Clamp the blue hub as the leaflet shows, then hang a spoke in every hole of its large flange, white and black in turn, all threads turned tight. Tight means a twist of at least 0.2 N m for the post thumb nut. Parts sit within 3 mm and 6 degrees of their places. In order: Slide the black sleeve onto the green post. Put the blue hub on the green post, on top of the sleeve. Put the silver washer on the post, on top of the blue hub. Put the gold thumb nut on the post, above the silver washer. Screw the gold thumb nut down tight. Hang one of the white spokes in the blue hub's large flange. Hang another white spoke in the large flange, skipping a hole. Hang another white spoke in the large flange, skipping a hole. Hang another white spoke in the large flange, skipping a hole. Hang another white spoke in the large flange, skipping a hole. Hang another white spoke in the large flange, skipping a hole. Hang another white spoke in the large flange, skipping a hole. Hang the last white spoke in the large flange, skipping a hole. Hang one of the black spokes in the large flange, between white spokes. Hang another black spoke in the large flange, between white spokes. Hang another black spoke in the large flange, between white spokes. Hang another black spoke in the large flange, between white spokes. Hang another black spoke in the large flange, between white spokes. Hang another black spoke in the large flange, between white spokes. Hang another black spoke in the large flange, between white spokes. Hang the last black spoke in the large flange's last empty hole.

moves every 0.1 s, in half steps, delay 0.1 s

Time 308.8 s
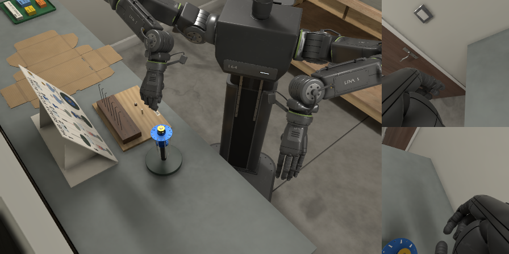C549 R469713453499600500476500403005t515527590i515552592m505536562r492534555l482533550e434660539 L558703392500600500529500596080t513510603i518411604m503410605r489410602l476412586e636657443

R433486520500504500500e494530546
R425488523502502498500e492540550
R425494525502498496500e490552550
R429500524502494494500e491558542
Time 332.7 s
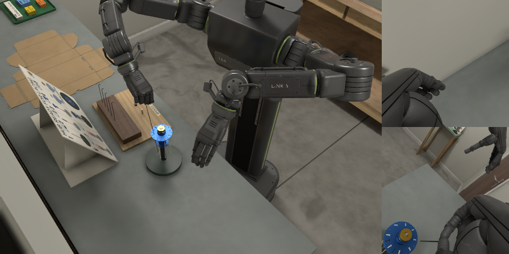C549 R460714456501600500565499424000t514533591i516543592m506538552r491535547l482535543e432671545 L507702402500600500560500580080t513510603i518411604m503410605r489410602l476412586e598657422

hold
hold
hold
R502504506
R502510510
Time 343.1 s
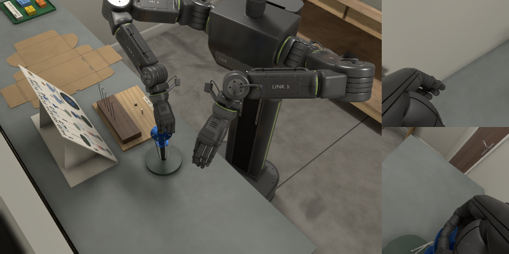C549 R478747456500600500533500406000t515534590i516543592m505537557r492535551l482534546e432674536 L507703401500600500560500580080t513510603i518411604m503410605r489410602l476412586e598657422

Rt500499500i500501500
Rt500498500
Rt500497500i500502500
Rt500497500i500503500
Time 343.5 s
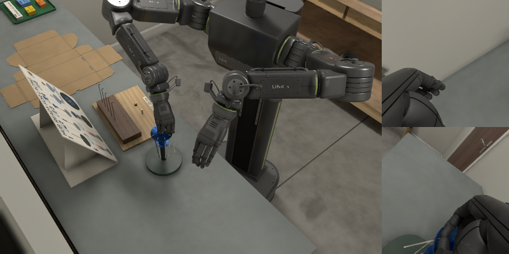C549 R478747456500600500532500405000t514533590i516544592m505537557r492535551l482534546e432674536 L507703401500600500560500580080t513510603i518411604m503410605r489410602l476412586e598657422

Rt501497500i500504500
hold
hold
hold
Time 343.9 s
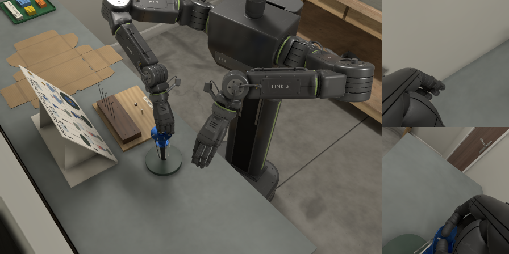C549 R477747455500600500532500405001t515529590i516548592m505537557r492535551l482534546e432674536 L507703401500600500560500580080t513510603i518411604m503410605r489410602l476412586e598657422

Rt500501500r500500501
R500498504
R500494504
R500484502
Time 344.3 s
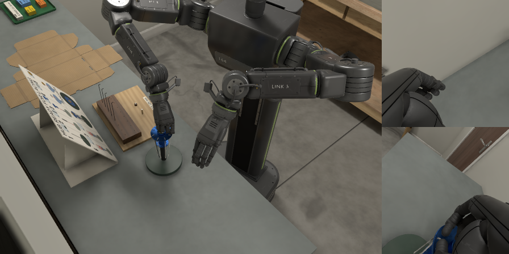C549 R477747456500600500532500405000t515530590i516548592m505537557r492535551l482534546e432674536 L507703402500600500560500580080t513510603i518411604m503410605r489410602l476412586e598657422

R502472502t499498500i499503500m500500501l500500501
R502464502t499497500i499504500m500500503r500500501
R502464502m500500504r500500502l500500502
R502474502m500500504
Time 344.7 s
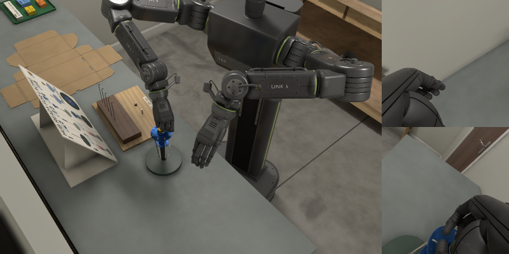C549 R477742456500600500532500405004t515528591i515551592m505537559r492535552l482534547e433672538 L507703402500600500560500580080t513510603i518411604m503410605r489410602l476412586e598657422

Rm500500502
Rm500500502r500500501l500500501
Rl500500501
Rr500499501l500500501
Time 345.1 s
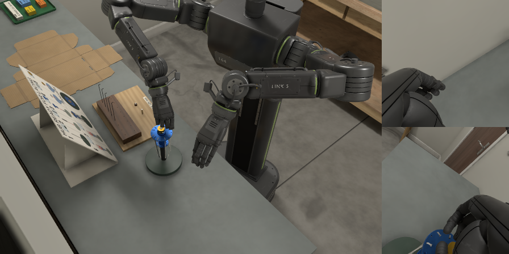C549 R477740456500600500532500405005t514527590i515552592m505536561r492535554l482533548e433671538 L507703402500600500560500580080t513510603i518411604m503410605r489410602l476412586e598657422

hold
Rr500499501
Rl501500501
Rl501499501
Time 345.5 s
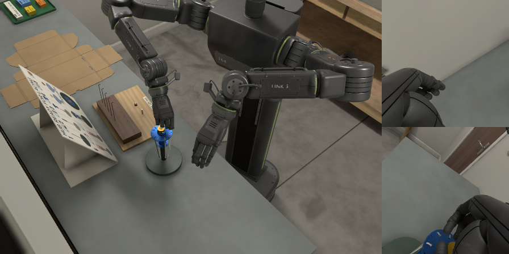C549 R477740456500600500532500405005t514527590i515552592m505536562r492534555l482533549e433671538 L507703402500600500560500580080t513510603i518411604m503410605r489410602l476412586e598657422

hold
hold
hold
hold
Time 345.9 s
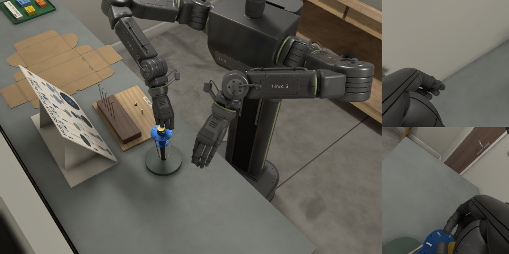C549 R477740456500600500532500405005t514527590i515552592m505536562r492534555l482533550e433671538 L507703402500600500560500580080t513510603i518411604m503410605r489410602l476412586e598657422

hold
hold
hold
R490480506e502488512
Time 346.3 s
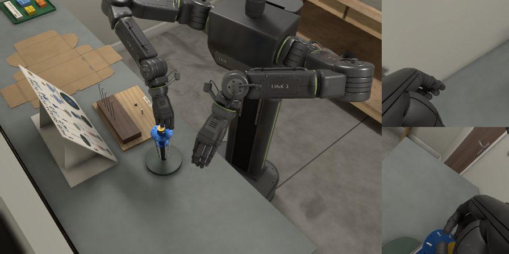C549 R477740456500600500532500405005t514527590i515552592m505536562r492534555l482533550e433671538 L507703402500600500560500580080t513510603i518411604m503410605r489410602l476412586e598657422

R472466513e499486532
R431470530e490502568
R394492550e483530593
R368512567e482552611
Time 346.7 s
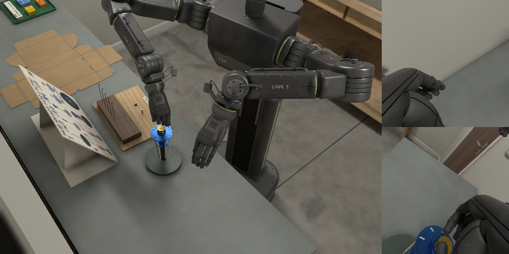C549 R470736458500600500532500405005t514527590i515552592m505536562r492534555l482533550e431671548 L507703401500600500560500580080t513510603i518411604m503410605r489410602l476412586e598657422

R361524577e490556612
R365530583e498558608
R375532588e506552602
R393532586
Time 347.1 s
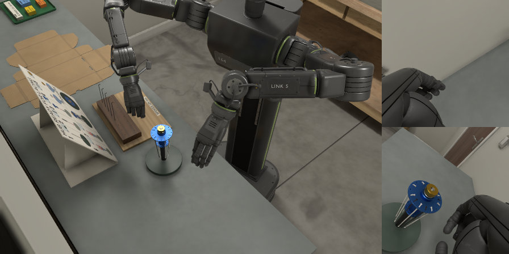C549 R447740471501600499532499405005t514527590i515552592m505536562r492534555l482533550e430681567 L507703402500600500560500580080t513510603i518411604m503410605r489410602l476412586e598657422

R411528581
R429524572502498500500
R442522564
R448520558
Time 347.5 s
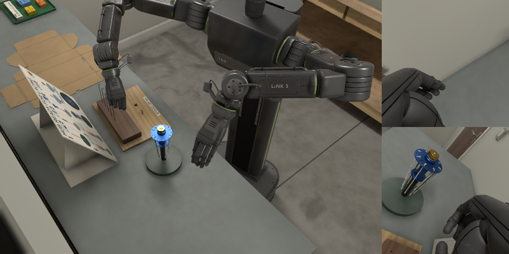C549 R433744483501600499532499405005t514527590i515552592m505536562r492534555l482533550e432687577 L507702402500600500560500580080t513510603i518411604m503410605r489410602l476412586e598657422

R452518556
R456516553
R464514547
R475508531
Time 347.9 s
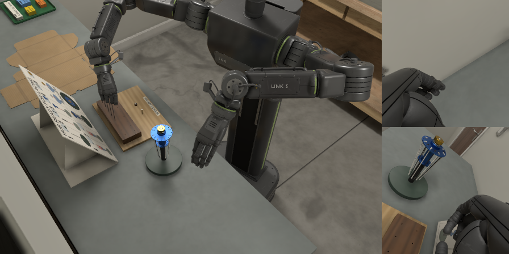C549 R424748493501600500533499406005t514527590i515552592m505536562r492534555l482533550e435691585 L507703402500600500560500580080t513510603i518411604m503410605r489410602l476412586e598657422

hold
hold
hold
hold
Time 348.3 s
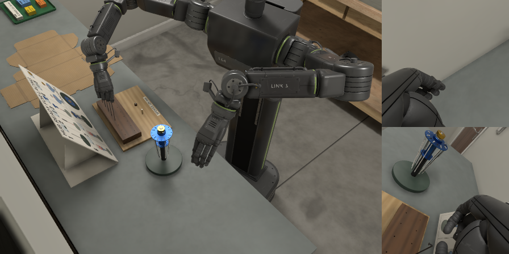C549 R421749496501600500533500406005t514527590i515552592m505536562r492534555l482533550e436692586 L507703402500600500560500580080t513510603i518411604m503410605r489410602l476412586e597657422

hold
hold
R504498500
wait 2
R504516500
R506532500
R506538500
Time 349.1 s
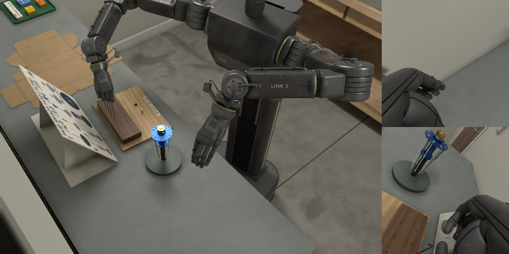C549 R421750496501600500533500406005t514527590i515552592m505536562r492534555l482533550e436692585 L507703402500600500560500580080t513510603i518411604m503410605r489410602l476412586e598657422

R504530502
R502518502
hold
hold
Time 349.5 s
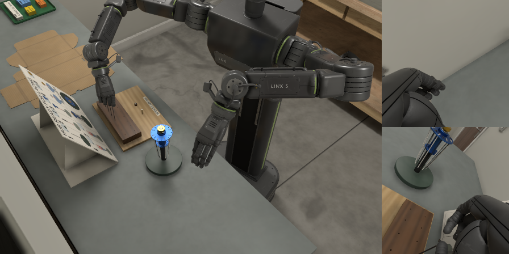C549 R421755496501600500533500406005t514527590i515552592m505536562r492534555l482533550e435692585 L507703402500600500560500580080t513510603i518411604m503410605r489410602l476412586e598657422

hold
Rt500502500i500497500
Rt500504500i500495500
Rt500504500i500495500
Rt500503500i500494500
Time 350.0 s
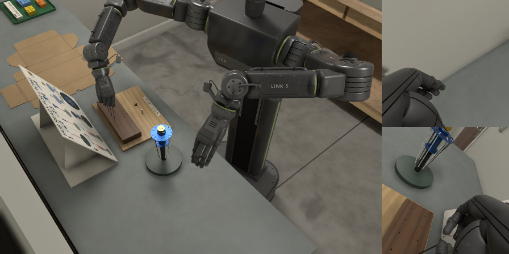C549 R421755496501600500533500406002t514528590i515550592m505536562r492534555l482533550e435692585 L507703402500600500560500580080t513510603i518411604m503410605r489410602l476412586e598657422

Rt500503500i501494499
Rt500503500i501495499
Rt500503500
Rt500504500
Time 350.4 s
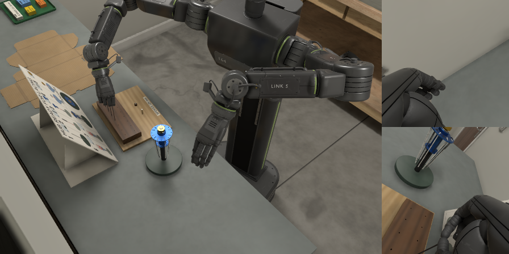C549 R421755496501600500533500406000t514533591i516543592m505536562r492534555l482533550e435692585 L507703402500600500560500580080t513510603i518411604m503410605r489410602l476412586e598657422

Rt500500499
R502490500t501503498i501496498m500500499
R500482498t501506496i501493496m500500497r500500498l500500498
R500472498t501508495i501492495
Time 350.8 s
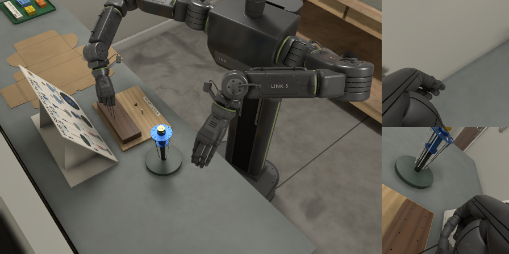C549 R421755496501600500533500406000t514533591i517543592m505536562r492534555l482533550e435692585 L507703402500600500560500580080t513510603i518411604m503410605r489410602l476412586e598657422

R502470500m500500497r500500497l501500498
R502476500t502509495i502491494m500500497l501500498
Rt501509495r500500498
Rm500500497r500500498l500500498
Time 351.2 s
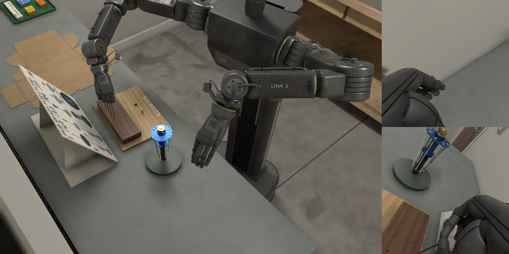C549 R421751496501600500533500406000t514533591i516543592m505537558r492534552l483533547e436692585 L507703402500600500560500580080t513510603i518411604m503410605r489410602l476412586e598657422

hold
Rm500500498r500500498l500500498
R504498502m500500498r500500498
R504488502
R504470502
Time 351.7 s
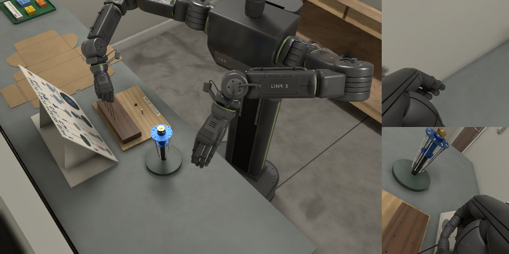C549 R421750496501600500533500406000t514533591i516543592m505537554r492534549l482533545e436692585 L507703402500600500560500580080t513510603i518411604m503410605r489410602l476412586e598657422

R502448500m500501499r500501499l500501499
R502428500
R502408500
R502388500
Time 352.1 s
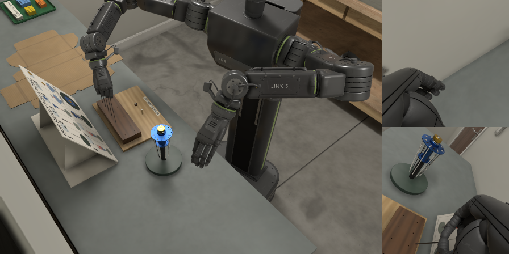C549 R421742496501600500533500406000t514533591i516543592m505537553r492534548l482534544e436691587 L507703402500600500560500580080t513510603i518411604m503410605r489410602l476412586e598657422

R510380494500506500500r499501499l500501499
R525386483500518500500
R541408471500530500500
R551436462500540500500
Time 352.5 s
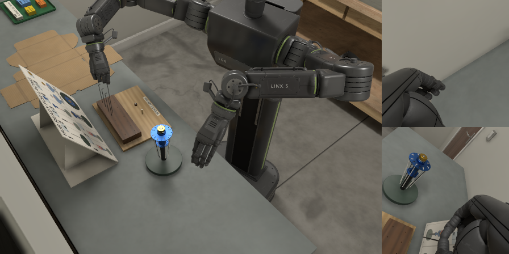C549 R423723494500600500527500404000t514533591i516543592m505538553r491535547l482535543e436688586 L507703402500600500560500580080t513510603i518411604m503410605r489410602l476412586e597657422

R558458456500546500500
R560472452500548500500e491472472
R560476452498548500500e491464468
R560478452498548500500
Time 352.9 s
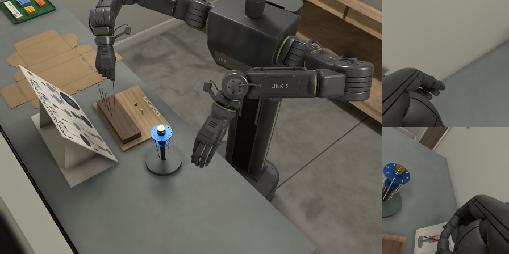C549 R432715487500600500501500400000t514533591i516543592m505538553r491535547l482535543e435684582 L507703402500600500560500580080t513510603i518411604m503410605r489410602l476412586e597657422

R562480452498548500500
R562480452498548500500
R562480454498548500500
R564480454498548500500
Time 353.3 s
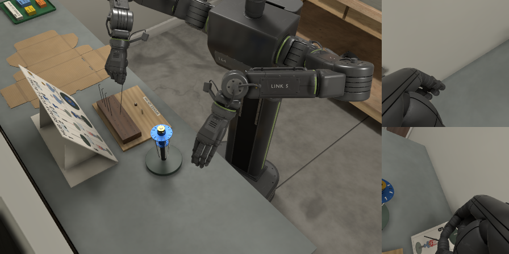C549 R442712478500600500473500404000t514533591i516543592m505538553r491535547l482535543e433676573 L507703402500600500560500580080t513510603i518411604m503410605r489410602l476412586e597657422

R565480458498548498500
R567480458500550498500e513418412
R569480462500548498500e529402409
R569480464500548500500e547388410
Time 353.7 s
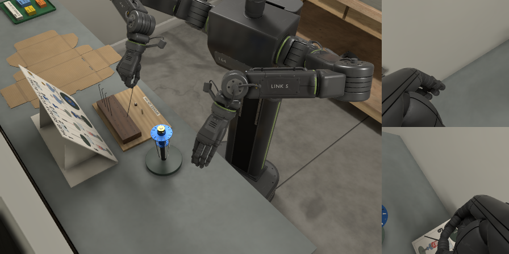C549 R453709471501600500447500415000t514533591i516543592m505538553r491535547l482535543e434663559 L507703402500600500560500580080t513510603i518411604m503410605r489410602l476412586e598657422

R569480466500548500500e563386408
R569480466498550500500e579386409
R569480466500550500500e593392409
R569482468500550500500e607400414
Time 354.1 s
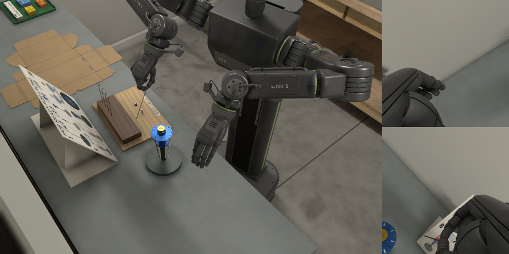C549 R464706464501600500426500433000t514533591i516543592m505538553r491535547l482535543e446644544 L507703402500600500560500580080t513510603i518411604m503410605r489410602l476412586e598656422

R567494472500546500500e611416420
R561512478500542500500e599440423
R547530486500532500500
R526542493
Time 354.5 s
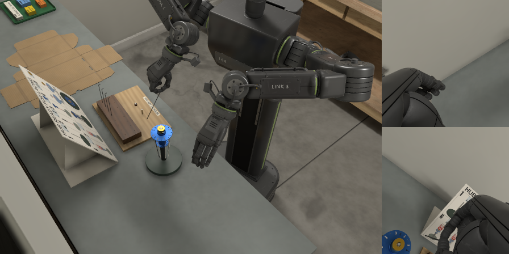C549 R475706460501600500411501455000t514533591i516543592m505538553r491535547l482535543e463632531 L507703401500600500560500580080t513510603i518411604m503410605r489410602l476412586e598657422

R510540498498508500500
hold
hold
Ri502492495r500501499
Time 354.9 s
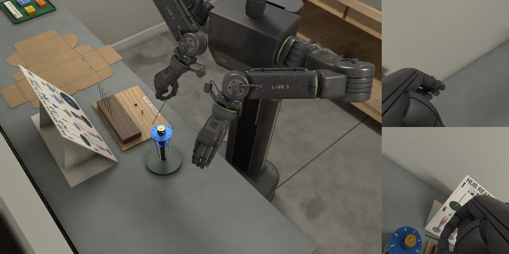C549 R477712458500600500408500461000t514533591i516543592m505538553r491535547l482535543e464633527 L507703401500600500560500580080t513510603i518411604m503410605r489410602l476412586e598657422

hold
hold
hold
hold
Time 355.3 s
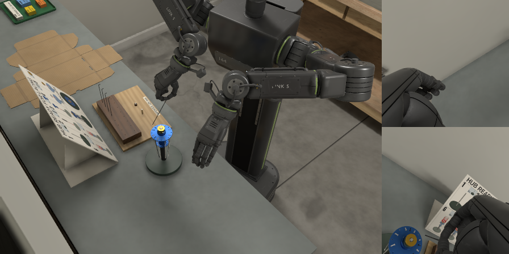C549 R477712459500600499408500460000t514533591i516543592m505538553r491536547l482535543e464633527 L507703401500600500560500580080t513510603i518411604m503410605r489410602l476412586e598657422

hold
hold
R500500504
R498500506
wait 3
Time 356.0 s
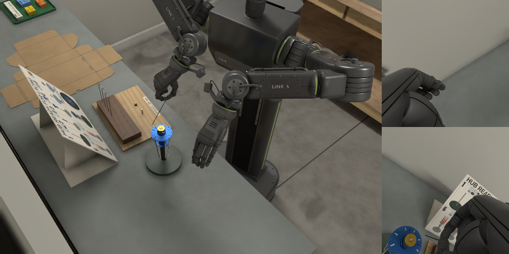C549 R477712459500600499408500460000t514533591i516543592m505538553r491536547l482535543e464633527 L507703401500600500560500580080t513510603i518411604m503410605r489410602l476412586e598657422

hold
R504492500504500492500
R508486498509500482500
R512482496511500474500
R512480496513500470500
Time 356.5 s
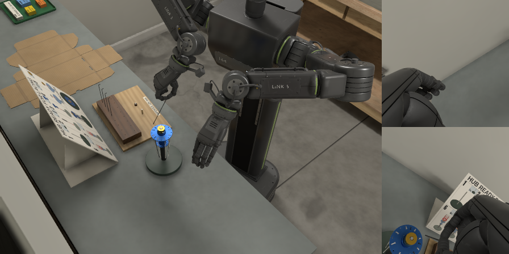C549 R478711459506600502408507461000t514533591i516543592m505538553r491536547l482535543e462634528 L507703401500600500560500580080t513510603i518411604m503410605r489410602l476412586e598657422

R508484492513500470500
R506490490513500470500e484514495
R502502492511500472500e490512494
R502512496509500476500e494510494
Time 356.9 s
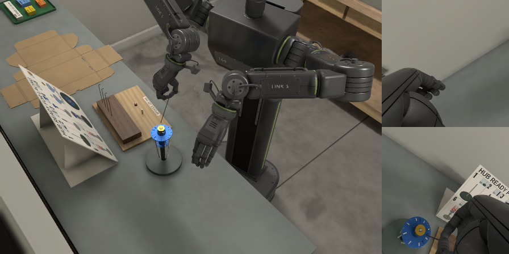C549 R480709458521597509410523462000t514533591i516543592m505538553r491536547l482535543e459637528 L507703402500600500560500580080t513510603i518411604m503410605r489410602l476412586e598657422

R504520502507500480500e488512494
R504524508504500486500
R502520508
hold
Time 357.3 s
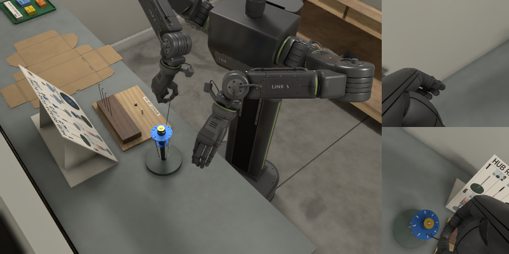C549 R481712457534593514414536463000t514533591i516543592m505538553r491536547l482535543e457639527 L507703401500600500560500580080t513510603i518411604m503410605r489410602l476412586e598656422

hold
hold
hold
R504506506
R506514508
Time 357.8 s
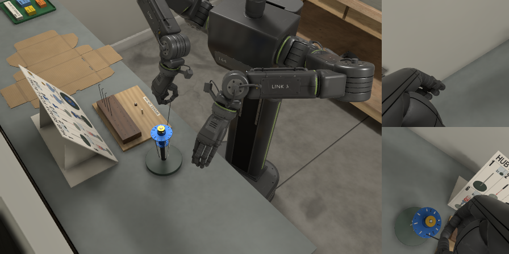C549 R481713458534593514415537463000t514533591i516543592m505538553r491536547l482535543e457639527 L507703401500600500560500580080t513510603i518411604m503410605r489410602l476412586e598656422

R506518508
R504518506
R502516504
R498514502
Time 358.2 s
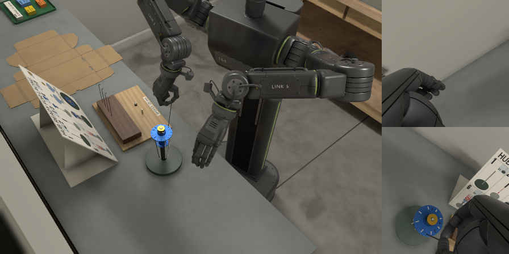C549 R481716458534593514415537463000t514533591i516543592m505538553r491536547l482535543e456640526 L507703401500600500560500580080t513510603i518411604m503410605r489410602l476412586e598657422

R494510504t502510494
R490506504
hold
R494500504
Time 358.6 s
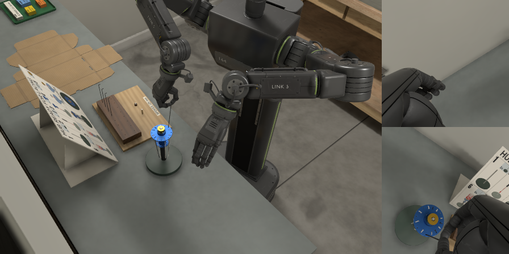C549 R480718458534593514415537463000t514533591i516543592m505538553r491536547l482535543e456640526 L507703401500600500560500580080t513510603i518411604m503410605r489410602l476412586e598656422

hold
hold
hold
R498516504500514504500t502512492i502490494
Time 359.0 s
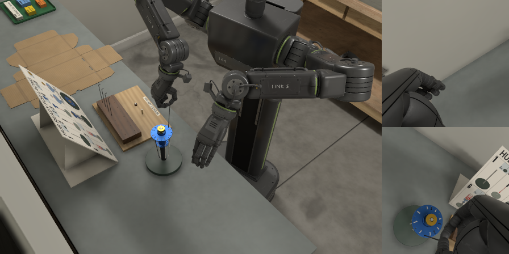C549 R480718459534593514415537463000t514533591i516543592m505538553r491536547l482535543e455640526 L507703401500600500560500580080t513510603i518411604m503410605r489410602l476412586e598656422

R496534504498530508500t504519486i504484488m500500501r500500501l500500501
R494546506498556514500t505524480i505480482e539488459
R494548506497578520500m500501500
R494548508499594520500i505479481m500500499r500500499e544502437
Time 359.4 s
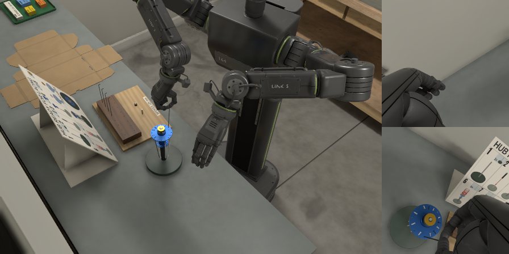C549 R479723459532595507407532482000t514533591i516543592m505538554r492536548l482535543e460639521 L507703402500600500560500580080t513510603i518411604m503410605r489410602l476412586e598657422

R496550508499602516500t505524480l500500499e528520437
R494552508500604506500e514532442
R494556508498602498500e506534450
R496562508496594494500e497536458
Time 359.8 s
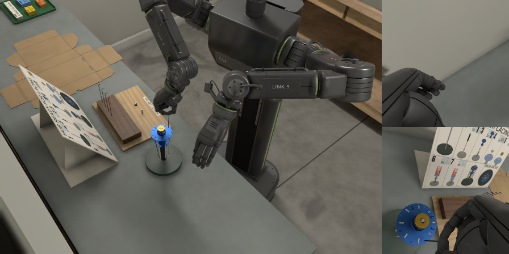C549 R478731459524597492408525530000t514533591i516542592m505538553r492536547l481535543e464641513 L507703401500600500560500580080t513510603i518411604m503410605r489410602l476412586e598657422

R498568508496580494500e493538462
R500562508496552494500e493534470
R500550506t504520485i504483486
R500528504t501508496i501494496
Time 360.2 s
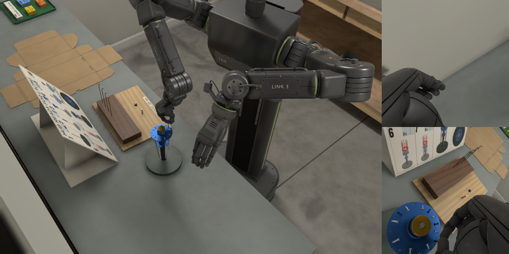C549 R477742459520596479434529569000t514533591i516542592m505538553r492536547l481535542e464647507 L507703401500600500560500580080t513510603i518411604m503410605r489410602l476412586e598657422

R500510504500502500500t500499500i500501500
Rt500498500
R500492504t500497500i500502501
R498470504500496500500t500497500i500504501
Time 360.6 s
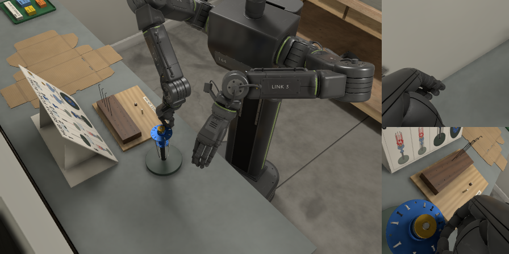C549 R477745459520595478437530571000t514532591i516543592m505538553r492536547l481535542e463648506 L507703402500600500560500580080t513510603i518411604m503410605r489410602l476412586e598657422

R490450506500488502500t500493500i499509500m500499504r500498502l500500501
R463452517502458504500t500495499i499508499m500500505r500498505l501499504
R435468528504424506500t500497499m500500505r500499504
R413490537506402510500m500500505r500500506l501499505
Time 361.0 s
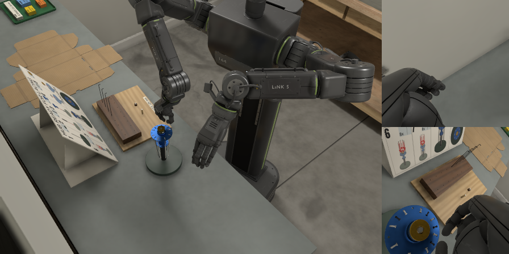C549 R474739460522596481427529562006t514526591i515551592m505537557r492534550l482534545e460645512 L507703401500600500560500580080t513510603i518411604m503410605r489410602l476412586e598657422

R406504543506392512500t500501500m500500504r500500504e433512578
R406512547504388514500m500500503r500500503l500499503e413534597
R410514551500388514500m500500502e396562620
R416516555498390512500r500500501l500500501e393584640
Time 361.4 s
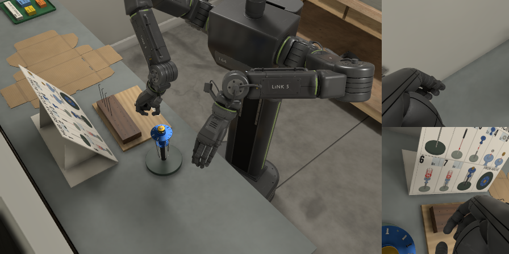C549 R458739468522597498403522508006t514526591i515553592m505537561r492534555l482533549e447649528 L507703401500600500560500580080t513510603i518411604m503410605r489410602l476412586e598657422

R422516557496394512500e403606657
R430516558496402512500e422618663
R438516558494410512500e448624660
R442516556492416510500e473624657
